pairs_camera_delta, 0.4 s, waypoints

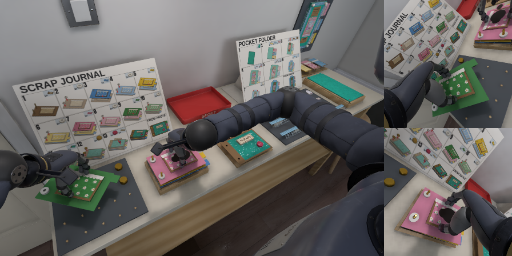R -48 91 671, -6 71 70, -42 -65 63, 57, tips 14 10 124, 24 80 126, 7 85 125, -10 42 56, -22 41 51. L -311 144 555, -5 72 69, -8 69 -72, 57, tips 14 -11 125, 24 -81 126, 7 -85 125, -10 -43 56, -22 -41 51. Base. Camera 598, 6 -72 -69

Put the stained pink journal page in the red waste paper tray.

R: position x=+1 y=-12 z=-11 rotation rx=-0.2 ry=-0.4 rz=-0.3 grip=-14 thumb thumb_x=+2 thumb_y=+30 thumb_z=-6 index index_x=-1 index_y=-15 index_z=-2 middle middle_x=-1 middle_y=-15 middle_z=-3 ring ring_x=+0 ring_y=+1 ring_z=+0 little little_x=+0 little_y=+0 little_z=+0 | L: position x=+0 y=+0 z=+0 rotation rx=-0.1 ry=-0.1 rz=+0.1 grip=-14 thumb thumb_x=+3 thumb_y=-30 thumb_z=-6 index index_x=-2 index_y=+15 index_z=-2 middle middle_x=-1 middle_y=+15 middle_z=-3 ring ring_x=+0 ring_y=+0 ring_z=+0 little little_x=+0 little_y=+0 little_z=+0 | base forward=+0 left=+0 turn_left=+0.0
